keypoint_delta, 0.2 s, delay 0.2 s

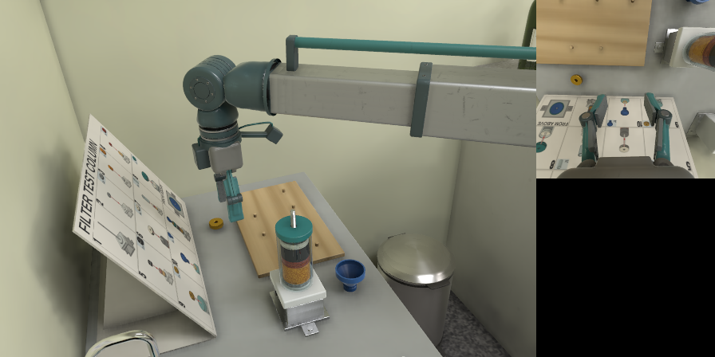R -104 455 682, 0 100 0, 34 0 -94, 59. Camera 600, -4 51 86, 100 8 0

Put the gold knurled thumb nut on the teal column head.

R463563591499499493500500509
